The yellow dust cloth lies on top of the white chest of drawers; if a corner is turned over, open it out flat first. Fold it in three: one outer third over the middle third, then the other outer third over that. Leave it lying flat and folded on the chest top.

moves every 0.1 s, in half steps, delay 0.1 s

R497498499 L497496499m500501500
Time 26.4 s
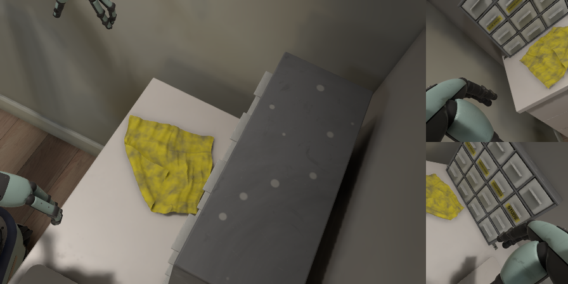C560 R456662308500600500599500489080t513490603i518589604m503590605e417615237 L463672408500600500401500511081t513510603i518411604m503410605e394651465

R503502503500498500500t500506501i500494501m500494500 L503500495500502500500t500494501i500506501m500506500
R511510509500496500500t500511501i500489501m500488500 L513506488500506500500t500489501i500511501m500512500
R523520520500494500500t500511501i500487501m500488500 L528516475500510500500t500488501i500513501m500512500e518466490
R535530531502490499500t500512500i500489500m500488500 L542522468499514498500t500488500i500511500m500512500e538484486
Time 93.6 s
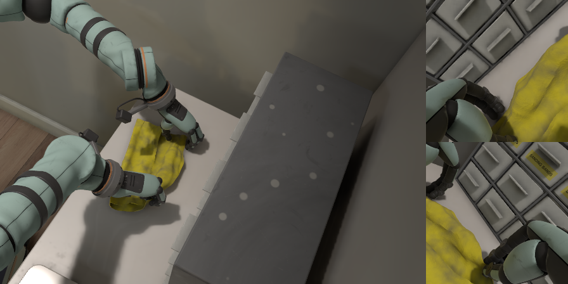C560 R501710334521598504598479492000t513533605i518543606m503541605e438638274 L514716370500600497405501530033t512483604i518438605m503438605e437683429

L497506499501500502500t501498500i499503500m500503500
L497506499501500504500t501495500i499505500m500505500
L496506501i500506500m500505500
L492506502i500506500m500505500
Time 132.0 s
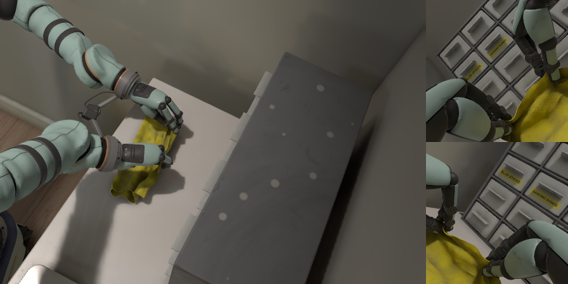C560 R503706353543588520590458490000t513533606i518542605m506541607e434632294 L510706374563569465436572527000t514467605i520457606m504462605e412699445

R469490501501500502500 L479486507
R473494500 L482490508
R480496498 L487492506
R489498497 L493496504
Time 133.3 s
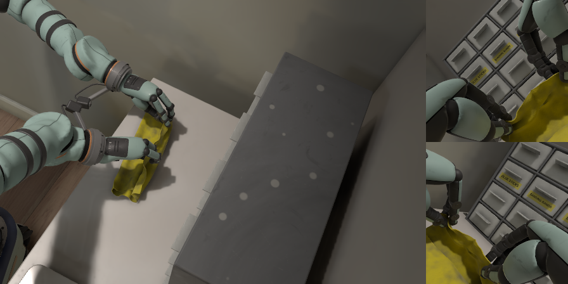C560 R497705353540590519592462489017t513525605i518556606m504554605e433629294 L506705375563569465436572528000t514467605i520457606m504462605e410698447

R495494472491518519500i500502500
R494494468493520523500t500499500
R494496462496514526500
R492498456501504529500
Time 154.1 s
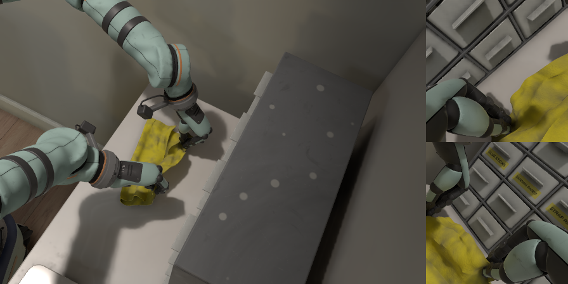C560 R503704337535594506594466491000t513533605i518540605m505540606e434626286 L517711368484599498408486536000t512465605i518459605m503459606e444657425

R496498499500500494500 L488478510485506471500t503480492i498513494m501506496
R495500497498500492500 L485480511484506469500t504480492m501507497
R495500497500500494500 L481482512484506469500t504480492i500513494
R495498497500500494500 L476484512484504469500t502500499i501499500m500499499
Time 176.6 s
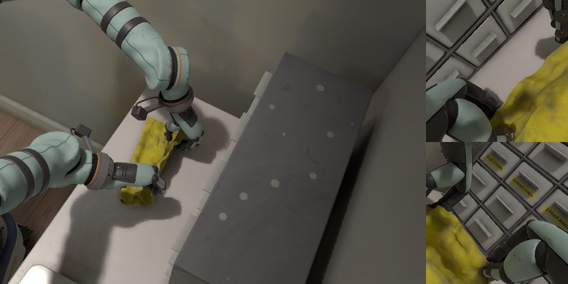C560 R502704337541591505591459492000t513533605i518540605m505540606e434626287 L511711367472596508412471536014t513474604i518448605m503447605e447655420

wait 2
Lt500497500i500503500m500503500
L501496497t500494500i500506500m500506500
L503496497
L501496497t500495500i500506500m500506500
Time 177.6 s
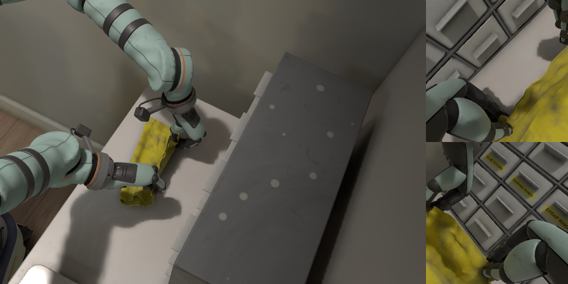C560 R502704337541591505591459492000t513533605i518540605m505540606e434626287 L513711366471595508412470536000t513467605i518456606m503457606e447656419

L496490499495500491500t500493499
L495488504493500483500t500492498i499505498e489496526
R496496499 L494486506489502478500t501486495i498509496m501505497
R494494500 L494484506487502473500t502480492i498513494m501507496
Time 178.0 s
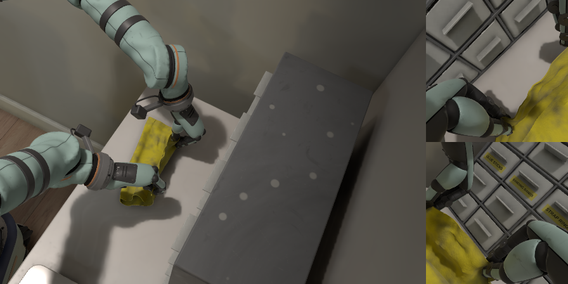C560 R502704337541591505591459492000t513533605i518540605m505540606e434626287 L513709367482598503409482538000t512467606i518458605m503460606e445655425

R491494499501500497500 L492484507487502471500t502478491i498513494m501507496
R491494499 L490484507485502471500
R493494498 L488486508483502472500
R495494497499500498500 L484488509483502474500
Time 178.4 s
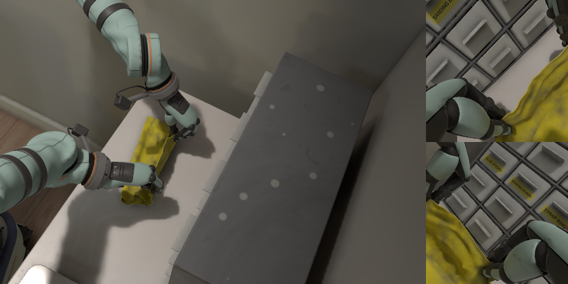C560 R501704338542590505590458491000t513533605i518540605m505540606e433625287 L512707368502600493408505540000t513467606i521461604m505461606e438656436

L482490510485502473500i495509496
L482490510485502473500
L485490507486502477500
L489492504490502482500
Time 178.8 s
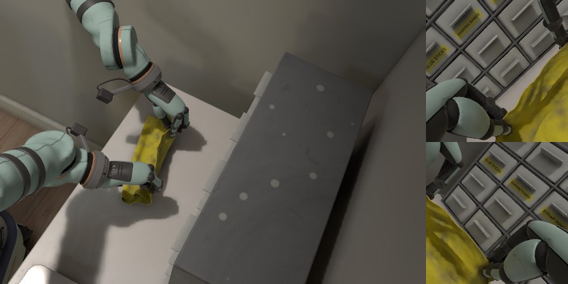C560 R501703338543590505590458492000t513533605i518540605m505540606e433625288 L509705370522596482412527539000t513467606i522461605m505461606e431659444

L493496504495500491500
L496498501
L498498501500500500500
hold
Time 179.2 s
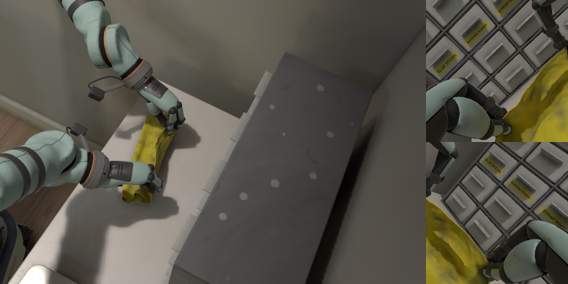C560 R501703338543590505590458492000t513533605i518540605m505540606e433625288 L508704370527594478415534539000t513466606i522461605m505461606e429661446

hold
R493502498 L496500501498500494500
R491506499 L492502502496498487500
R488510502499500498500 L485506505492498482500
R486512502 L481510506490500476500
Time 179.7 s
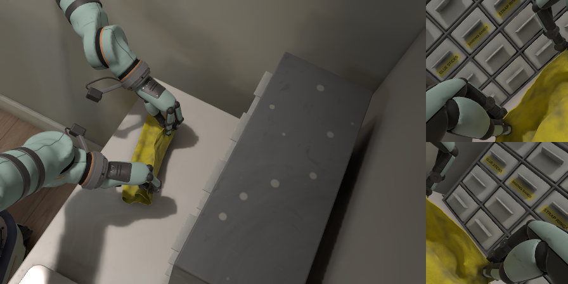C560 R500705338543590505590457492000t513533605i518540605m505540606e433626289 L507705371534591475417541538000t513467606i522461605m505461605e426665448

R484512501 L479510507488500475500
R482512502501500497500 L478512505487500473500
R482512502 L478516503487500473500
R480512502500500500500 L478520505487500473500e452590500
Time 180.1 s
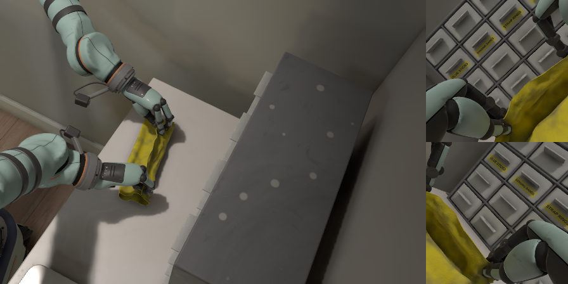C560 R497708339545589505589456492000t513533605i518540605m505540606e433627290 L503707371550580467427560534000t513466606i522461605m505461605e417680452

R479510500 L477522505487498473500e445596492
R481508500 L477522505487498473500
R485506500 L483518505491498478500
R487504500 L489512504496498487500
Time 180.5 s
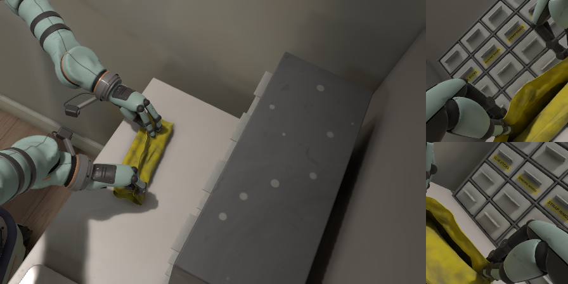C560 R493711339544589505589456492000t513533605i518540605m505540606e433628292 L499712372565565460440576527000t513466606i522461605m505461605e405700449

L494506502498498492500
hold
L500498500500500500500
hold
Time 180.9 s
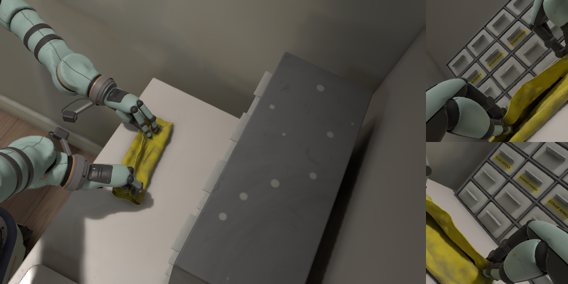C560 R492712340544590505589456492000t513533605i518540605m505540606e433628292 L498713373568561460444579525000t513466606i522461605m505461605e402703448

hold
L499496496t502479492
L500494494t501488495i496504498m499499499
L499490496t500505499i497489502m499489501
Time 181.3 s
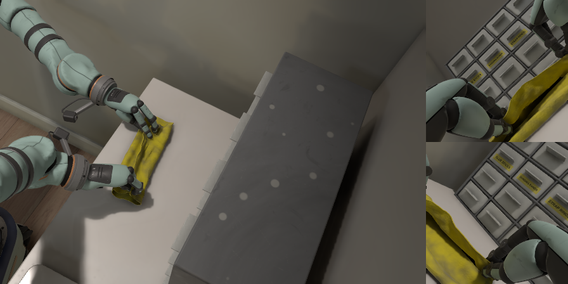C560 R492712340544590505590456492000t513533605i518540605m505540606e433628292 L498713372568561460444579525000t513467606i522461605m505461605e403703447

L497488497t500517499i497478501m499477500
L489488499t501520499i499477501m499478500
L479488500t500515499i499483498
L472486498498504501500t500507500
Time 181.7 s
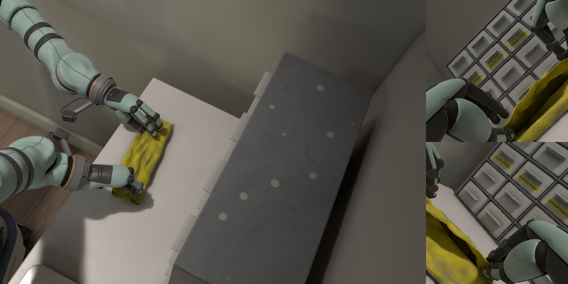C560 R492712339544590505590456492000t513533605i518540605m505540606e433628292 L496711372568562460444579525032t513483604i518439606m503438605e402702449

L470486493498506501500t500502500i499497499
L474488479499512503500
R497498499 L482490464497518505500
L486490456495520506500
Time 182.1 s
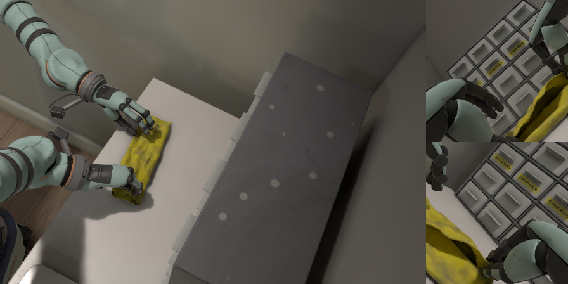C560 R492711340544590505589456492000t513533605i518540605m505540606e433628292 L491709369564562454444578528037t513486604i518436605m503436605e402699451

L490490455495520506500
L492488454497520505500
L491490452495520506500
L496502453495518504500
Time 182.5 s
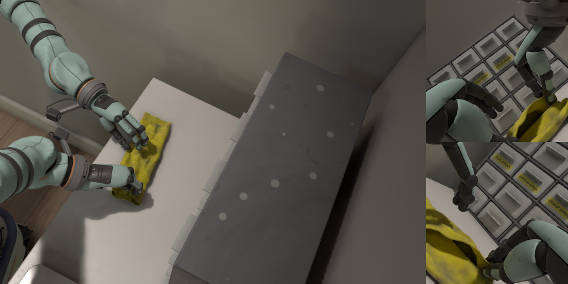C560 R492712340544590505590456492000t513533605i518540605m505540606e433628292 L489708357552563442446577535037t513486604i517436605m503436605e409696449

L503514457497516503500
L504522474
R497496499 L501522491
R490496501 L497512499
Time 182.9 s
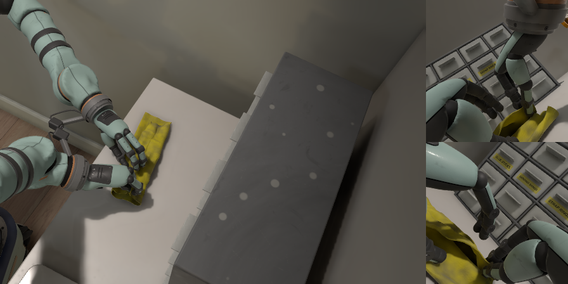C560 R492712340544590505590456492000t513533605i518540605m505540606e433628292 L490712351547563438447576537035t513484604i517436605m503436605e412700445

R480496502 L497502499500500500500
R478498503
R478500503 L499500498t500504501
R480502502 Lt500505501
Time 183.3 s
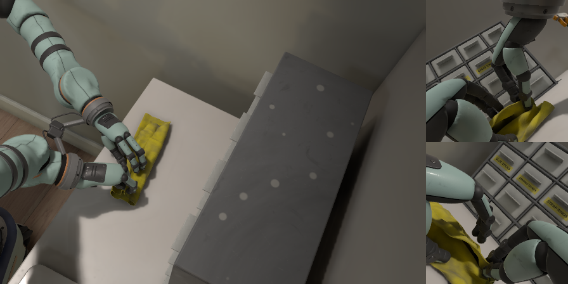C560 R488712340544590505589456492000t513533605i518540605m505540606e433627294 L490713351547563438447576537033t513482604i517436605m503436605e412700445

R482502502
R488500502 Lt499506500
R496498499 Lt499507500
Lt499508500
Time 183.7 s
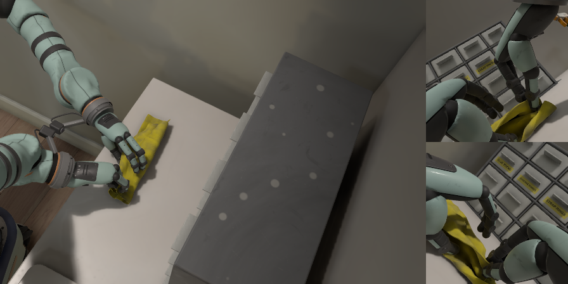C560 R485713341544590505589456492000t513533605i518540605m505540606e432627295 L490713351547563438447576537033t513482604i517436605m503436605e412700445

Lt499508501
Lt499509501
hold
Lt499509501
R503498497 Lt499510501
R510498497
R513500496 L497502499500500500500t499511500
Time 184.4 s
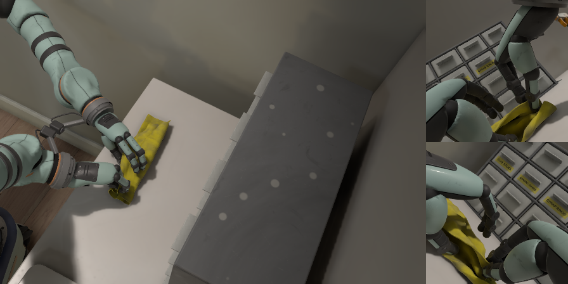C560 R487713341544590505589456492000t513533605i518540605m505540606e433627294 L490713351547563438447577537034t513483604i517436605m503436605e412700445

R513500496
R511500496 Lt500512500
R509500495
Lt500513501
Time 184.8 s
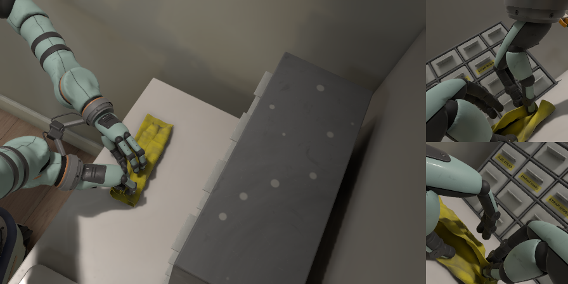C560 R490714340544590505590456492000t513533605i518540605m505540606e433629293 L490713351547562437448577537034t513483604i517436605m503436605e412700445

R499498498
Lt500514501
hold
R497498499501500502500 L500502500
R496498499502502512500t501514495i499493497m499498498 Lt500514500
R492498500502504527500t501502498i500505500m499506499 Lt499515500
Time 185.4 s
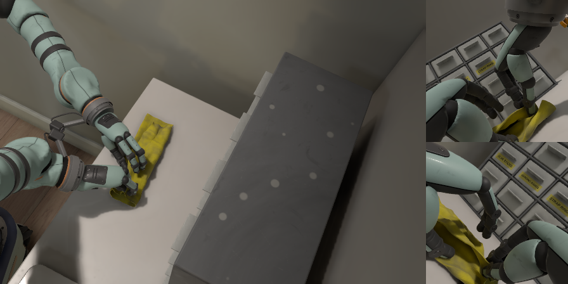C560 R489714340542590505590458491000t513533605i518540605m505540606e434629292 L490712351547562437448577537035t513483605i517436605m503436605e412700445

R492496502504504532500t500494499i500512501m499511500
R494494502505504534500t500492499m499512500
R494494500505504536500t500492500i499510500
R492494500505504536500t500496500i500504500m500503500 Lt498515500
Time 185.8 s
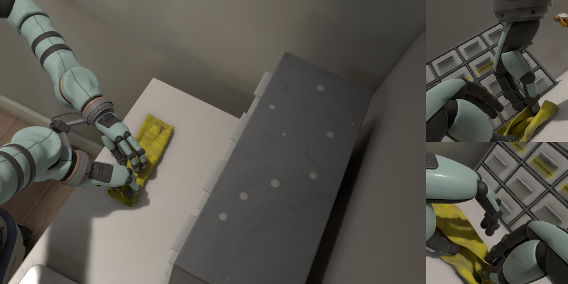C560 R487714341516599507598485487012t513527604i518551606m503552605e434628287 L490712351547562437448577537035t513484605i517436605m503436605e412700445

R492496500505506534500 Lt498516500
R489498499506506532500
R490500501506504525500
R492500500504504520500 L497502499
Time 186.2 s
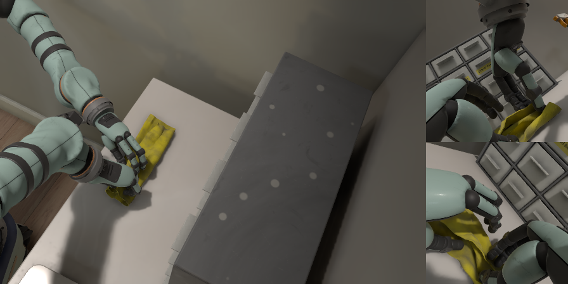C560 R485714341493599510598509483014t513526604i518553606m504553605e435630283 L490712351547562437448577537035t513484605i517436605m503436605e412700445

R496492499501504510500 L496494499t498516499
R499478498501504502500 L496484501t498516499
R510464497499502496500 L492476507
R520460496498500492500 L487472512503500503500t499509499
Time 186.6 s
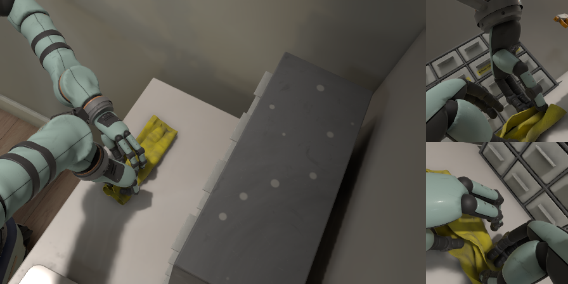C560 R485711341489599511597513481014t513526604i518553605m504553605e435628283 L490710352547563437447576537045t512494604i517436605m503436605e412697446

R526466496499500490500 L494474527506498506500t500498500
R524476497500500492500 L502480541509498510500t501489501
R514486498 L512482553515496514500t501487501
R504494499499500498500 L518484557520492517500
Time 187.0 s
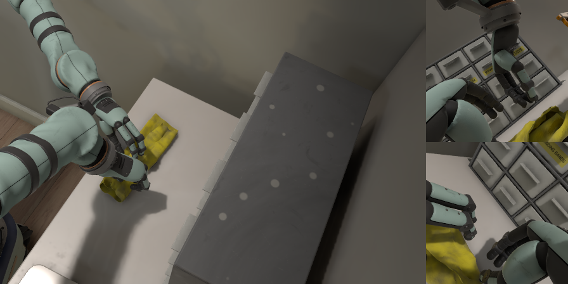C560 R490705341494599510598508481014t513526604i518553605m504553605e434627283 L489706359543569442442571541044t512492605i517436605m503436605e414682454

L520486544521490519500e527386512
R497498497 L522490529519488521500
L522492524520486523500
L520492523521488521500
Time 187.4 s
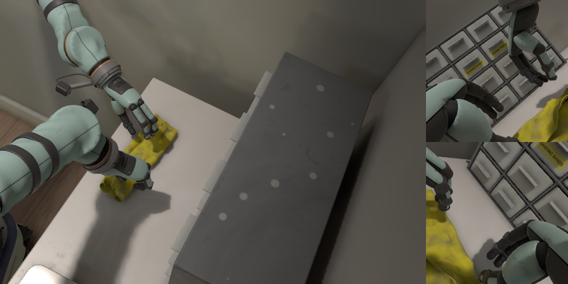C560 R491705341495599510598507480014t513526604i518553605m504553605e434627283 L494705369536582456429555545037t513486605i517436605m503436605e419659454

L516492518517490515500
L510494512512492513500
L504496505
hold
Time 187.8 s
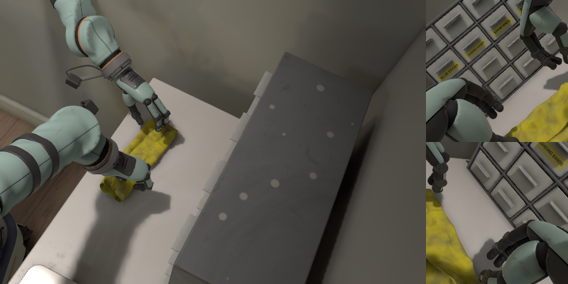C560 R491705341495599510598507481014t513526604i518553605m504553605e434627283 L498704373528590468420541545037t513486605i517436605m503436605e422650452

hold
hold
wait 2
L496498495
hold
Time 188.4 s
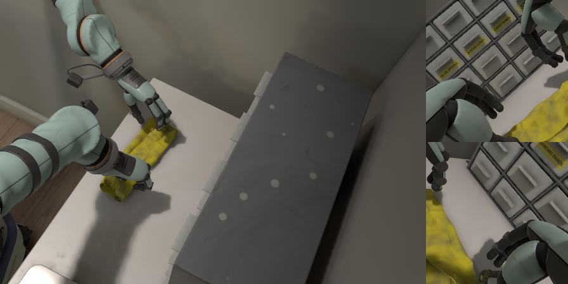C560 R491705341495599510598507481014t513526604i518553605m504553605e434627283 L498704373528590468420541545037t513486605i517436605m503436605e422650452

L497496499
hold
hold
R491498499499502498500t500494500i500506500m500506500 L503498503506498505500
R482500497499506496500t500490500i500509500m500510500 L509498510510496512500
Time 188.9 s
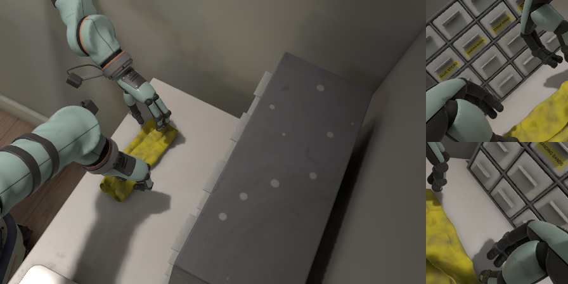C560 R490705341496599510598506479020t513523604i518556606m504556605e434626284 L498705374526592471419537545037t513486605i517436605m503436605e423648451

R477500495501508496500 L515496514514494517500
R473502494500508494500 L518498517517494520500
R471502494498508494500e501498504 L519498519519492521500e529444459
R472502496498508494500e504504501 L519496521519492521500e529450457
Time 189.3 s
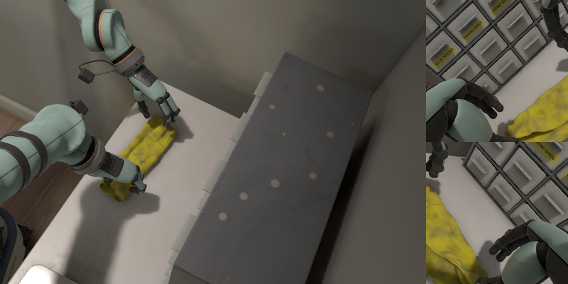C560 R485706340500600509597502474033t513516604i518562606m503563605e433624284 L502705378515597482413522544037t513486605i517436605m503436605e427638445

R475502495499508496500e494490514 L516494516516494518500e518476478
R482502497499506498500e493492517 L509498510511496513500e517486476
R491498499499502498500e498498507 L504498505
hold
